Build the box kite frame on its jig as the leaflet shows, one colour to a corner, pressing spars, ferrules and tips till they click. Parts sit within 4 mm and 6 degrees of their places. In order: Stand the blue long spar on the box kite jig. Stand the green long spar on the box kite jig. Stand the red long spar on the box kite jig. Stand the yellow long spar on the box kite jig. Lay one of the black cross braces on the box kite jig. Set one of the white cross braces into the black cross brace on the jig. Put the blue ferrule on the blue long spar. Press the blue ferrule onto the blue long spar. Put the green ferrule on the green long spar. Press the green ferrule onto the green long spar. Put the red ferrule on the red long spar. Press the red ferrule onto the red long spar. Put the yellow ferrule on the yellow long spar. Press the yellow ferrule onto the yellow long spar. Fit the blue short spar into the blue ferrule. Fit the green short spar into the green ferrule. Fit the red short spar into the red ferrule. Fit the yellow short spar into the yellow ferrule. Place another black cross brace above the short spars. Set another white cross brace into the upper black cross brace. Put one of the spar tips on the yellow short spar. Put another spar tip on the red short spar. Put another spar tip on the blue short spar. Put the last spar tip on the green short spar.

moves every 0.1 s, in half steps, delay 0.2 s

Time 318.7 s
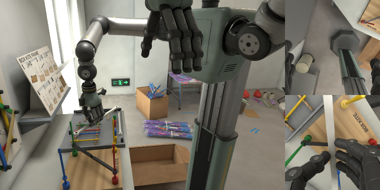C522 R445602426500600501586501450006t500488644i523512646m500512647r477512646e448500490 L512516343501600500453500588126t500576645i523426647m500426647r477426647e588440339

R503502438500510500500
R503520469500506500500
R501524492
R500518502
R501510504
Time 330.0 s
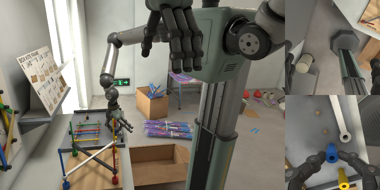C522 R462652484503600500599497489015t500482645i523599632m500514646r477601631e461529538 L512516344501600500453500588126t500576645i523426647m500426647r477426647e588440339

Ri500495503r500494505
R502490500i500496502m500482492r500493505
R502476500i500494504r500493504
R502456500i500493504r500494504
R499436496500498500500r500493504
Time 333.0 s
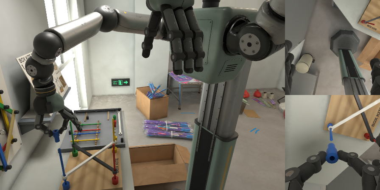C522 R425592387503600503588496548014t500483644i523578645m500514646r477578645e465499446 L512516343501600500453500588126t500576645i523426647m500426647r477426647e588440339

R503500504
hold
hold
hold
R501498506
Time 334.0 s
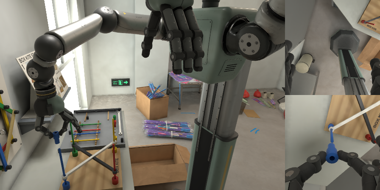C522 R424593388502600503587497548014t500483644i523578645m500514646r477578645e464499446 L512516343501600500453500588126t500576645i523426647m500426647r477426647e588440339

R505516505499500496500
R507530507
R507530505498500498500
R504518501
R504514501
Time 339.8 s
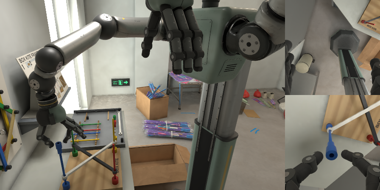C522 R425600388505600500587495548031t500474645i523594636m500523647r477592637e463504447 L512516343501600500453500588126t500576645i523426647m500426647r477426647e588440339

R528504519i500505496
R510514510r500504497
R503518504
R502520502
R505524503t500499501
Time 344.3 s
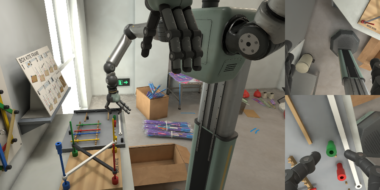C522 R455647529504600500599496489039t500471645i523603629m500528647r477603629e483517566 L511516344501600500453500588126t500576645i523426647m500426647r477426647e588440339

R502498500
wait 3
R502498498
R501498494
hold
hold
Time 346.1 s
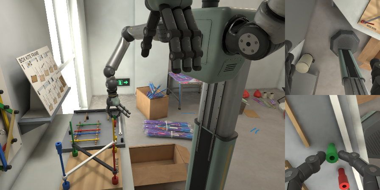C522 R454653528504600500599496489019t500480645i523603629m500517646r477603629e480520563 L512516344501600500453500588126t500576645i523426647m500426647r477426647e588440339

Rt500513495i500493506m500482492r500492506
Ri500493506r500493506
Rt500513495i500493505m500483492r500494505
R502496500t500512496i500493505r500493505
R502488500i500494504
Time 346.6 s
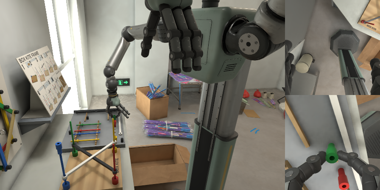C522 R454653528504600500599496489014t500482644i523595636m500514646r477595636e480520563 L511516344501600500453500588126t500576645i523426647m500426647r477426647e588440339

R502476498i500493504
R501460494500494500500r500496503
R495446483500486500500i500495503r500495503
R483438452500478500500i500494503r500497502
R472434424500474500500r500500499
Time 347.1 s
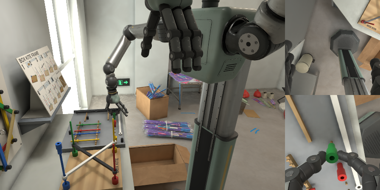C522 R454645526504600500600496494014t500482644i523585642m500514646r477587641e483517566 L512516344501600500453500588126t500576645i523426647m500426647r477426647e588440339

R463436409500476500500m500483493r500500499
R463440407502480500500i500497501r500499501
R465442407502482498500i500497501r500495503
R465442407500484498500r500496502
R465444409500484500500r500501499e444484437
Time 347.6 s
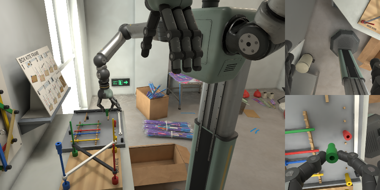C522 R443626501504600501598496518014t500482644i523578645m500514646r477583643e472516556 L511516343501600500453500588126t500576645i523426647m500426647r477426647e588440339

R465444409500484500500r500500499
R465444407500486500500r500498501
R465444405500486500500
R463442405500486500500r500496502e452472415
R465442407500486500500e459448406
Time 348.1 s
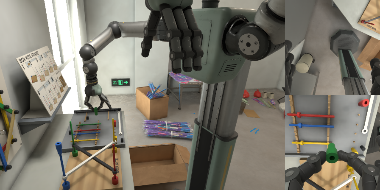C522 R434612478504600501595496530014t500483644i523578645m500514646r477581644e458512538 L512516344501600500453500588126t500576645i523426647m500426647r477426647e588441339

R465442407500488502500e464442403
R463442409500488502500e473444397
R465444409500488500500e481450394
R463446409500488500500e488464397
R470458422500490502500e492480412
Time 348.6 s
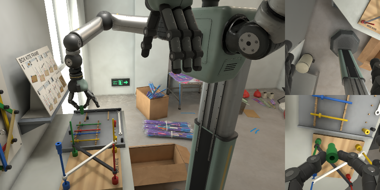C522 R423597452503600502591496542014t500483644i523578645m500514646r477578645e450498512 L512516343501600500453500588126t500576645i523426647m500426647r477426647e588441339

R479472439500492502500e497486427
R487490462498494500500e500486445
R493506481498496500500
R499510496
R500506502
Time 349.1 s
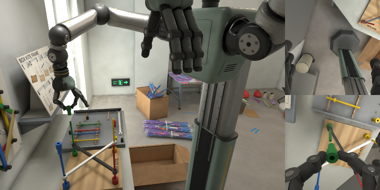C522 R417591437503600503588496548014t500483644i523578645m500514646r477578645e449493495 L512516343501600500453500588126t500576645i523426647m500426647r477426647e588440339

hold
R502502502
hold
hold
hold
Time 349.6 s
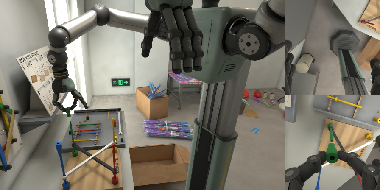C522 R417593437503600502588496548014t500483644i523578645m500514646r477578645e449494495 L512516343501600500453500588126t500576645i523426647m500426647r477426647e588440339

hold
R503498504
R503498506
hold
hold
hold
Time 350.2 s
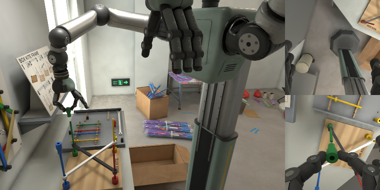C522 R417593437503600502588496548014t500483644i523578645m500514646r477578645e449494496 L512516343501600500453500588126t500576645i523426647m500426647r477426647e588440339

R501514504
R501530508498498500500
R503528506
R504518499
R504514497
R506512497
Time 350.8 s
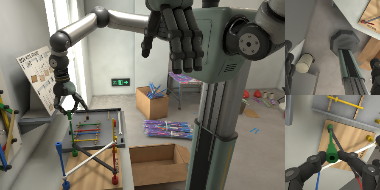C522 R417598438503600502587497549014t500483644i523578645m500514646r477578645e449497496 L512516343501600500453500588126t500576645i523426647m500426647r477426647e588440339

R504506497
hold
hold
hold
R503508504t500506498m500491497
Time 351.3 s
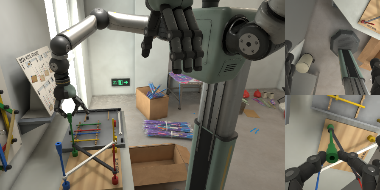C522 R417600437503600502587497549014t500483644i523578645m500514646r477578645e448498495 L512516343501600500453500588126t500576645i523426647m500426647r477426647e588440339

R503516504t500500501m500499500
R503516504t500499500m500501500
R502508502
R502504502t500499499m500500499
Rm500501499
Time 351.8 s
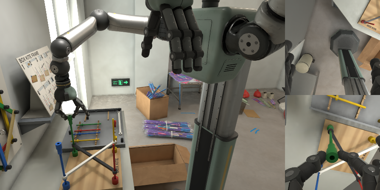C522 R417604438503600502587497549017t500481645i523578645m500516647r477578645e448500495 L512516343501600500453500588126t500576645i523426647m500426647r477426647e588440339

Rt500495500i500502499m500505500r500502499
R502494500t500493500i500512494m500507500r500513493
R500476500t500495500i500517491r500516490
R505460503i500516490r500516489
R523466512i500511492r500512491
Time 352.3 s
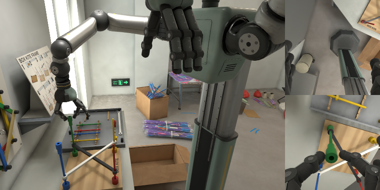C522 R417603438503600502587497549028t500476645i523585642m500521646r477586642e448499495 L512516343501600500453500588126t500576645i523426647m500426647r477426647e588440339

R538488520i500504496r500508494
R529504515r500505496
R512514508r500503498
R502518502
R500518500i500505496r500501499
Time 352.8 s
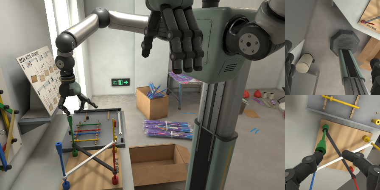C522 R423599440502600501587497549031t500475645i523595636m500523646r477601630e449498501 L512516344501600500453500588126t500576645i523426647m500426647r477426647e588440339

R502522502m500501501e498510490
R505524503t500497502e499508484
R505520505501500496500t500495503i500504497r500503497
R505512505t500494504i500504496
R505496505t500493504i500504496
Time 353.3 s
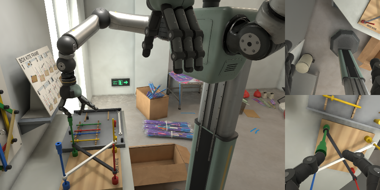C522 R422601440501600501587499548028t500478642i523598634m500524647r477600632e449498500 L512516343501600500453500588126t500576645i523426647m500426647r477426647e588441339

R505480503
R502478502t500494503r500503497
Rt500500499
Rt500502499
hold
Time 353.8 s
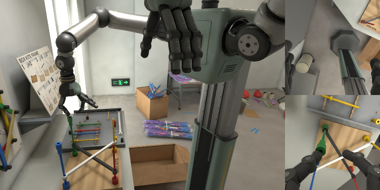C522 R422598440503600501587497548035t500471647i523602629m500525647r477601631e449496501 L511516343501600500453500588126t500576645i523426647m500426647r477426647e588441339

R502496502500502500500t500501499m500501500
R506490511500506500500t500497499m500503499
R515488528500512500500m500503500
R529508560500516500500
R542534590500520500500
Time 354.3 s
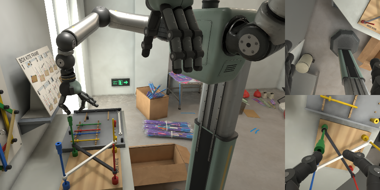C522 R423596442503600501589497545036t500472645i523602629m500526646r477601631e449495504 L512516343501600500453500588126t500576645i523426647m500426647r477426647e588441339

R549554603500522500500m500501500
R548560599500520500500
R547564595502520500500e522530575
R546564587502520500500e526538575
R548564587500518500500e534548579
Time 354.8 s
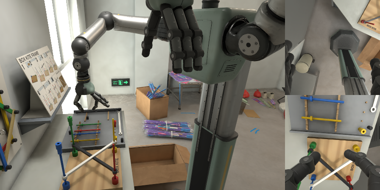C522 R434609466503600501596497528040t500470645i523602629m500528647r477601631e454503529 L512516344501600500453500588126t500576645i523426647m500426647r477426647e588441339

R546564589500518500500
R549566593500520500500e545542569
R549566591500520500500e548538567
R546568589500520500500
R544568586500522502500
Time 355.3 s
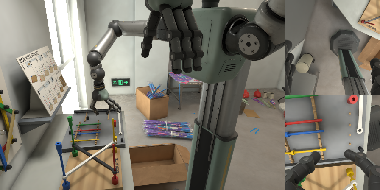C522 R447627491504600501600496509040t500470645i523602629m500528647r477601631e466515549 L512516344501600500453500588126t500576645i523426647m500426647r477426647e588440339

R537556569500518502500
R527544550500514500500e527520524
R518534531500510500500e512516508
R511526516500508500500e502508502
R505514503
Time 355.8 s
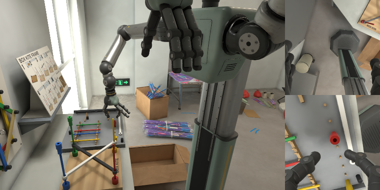C522 R456644510504600500600496492040t500470645i523602629m500528647r477601631e475520559 L512516344501600500453500588126t500576645i523426647m500426647r477426647e588440339

R504508501
hold
hold
hold
hold
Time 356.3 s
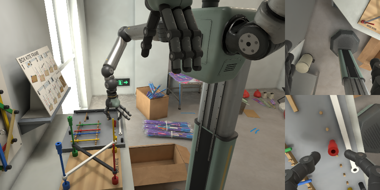C522 R457647511504600500599496490040t500470645i523602629m500528647r477601631e475520558 L512516344501600500453500588126t500576645i523426647m500426647r477426647e588440339

hold
R502498498
hold
R502498498
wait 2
R504514499t500501500m500498500r500502498
R506530501t500505500m500494500
R506528501500502502500t500508500m500491500
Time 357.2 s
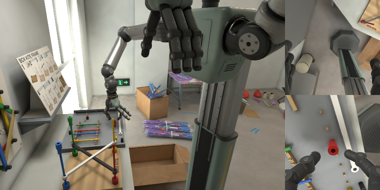C522 R457647510504600500599496490040t500470645i523602629m500528647r477601631e474521557 L512516344501600500453500588126t500576645i523426647m500426647r477426647e588440339

R504516499t500511500m500489500
Rt500510500m500494500
R502500502t500505500m500494500
Rt500504500
Rt500503499i500499501m500492497r500502498
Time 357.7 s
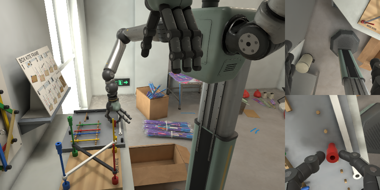C522 R457653510503600500599497489018t500481645i523602629m500517647r477600632e473523556 L511516344501600500453500588126t500576645i523426647m500426647r477426647e588440339

R502498500t500508497i500496504m500485494r500499501
Rt500512495i500494505m500481491r500496504
Ri500494505m500482492r500494505
Rt500513495i500494505m500481492r500493505
R502496500i500493505r500494504
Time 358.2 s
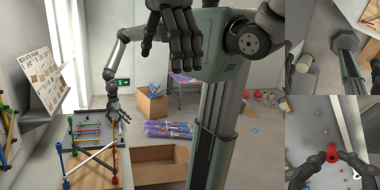C522 R457653510503600500599497489014t500482644i523598633m500514646r477597634e473523556 L511516344501600500453500588126t500576645i523426647m500426647r477426647e588440339

R502488500r500495503
R502476498i500494504r500494503
R502460489i500493504r500494504
R502444477r500493504
R503428447i500495503
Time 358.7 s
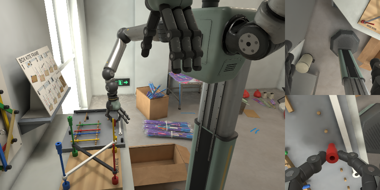C522 R457649510503600500599497489014t500483644i523589640m500514646r477587641e474521558 L511516344501600500453500588126t500576645i523426647m500426647r477426647e588440339

R504422418i500495502r500498501
R501420402i500496502r500498500e455486453
R500424400502500498500e447484440
R502422396i500497501r500498501e445484433
R504424396r500498501e446482426
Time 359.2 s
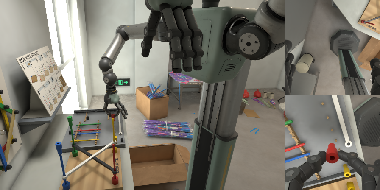C522 R457627489503600500599497489014t500483644i523581644m500514646r477580644e467517551 L512516344501600500453500588126t500576645i523426647m500426647r477426647e588440339

R502424398e449478422
R504424398e450470411
R506430397e454454403
R508432399e463438393
R509432391e470424388
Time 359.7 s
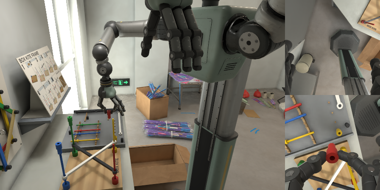C522 R457609464503600500599497489014t500483644i523578645m500514646r477578645e454509528 L512517344501600500453500588126t500576645i523426647m500426647r477426647e588441339

R513440392e482426387
R519446391e490448390
R523452388e498464389
R530462385e509462379
R537476388e515470381
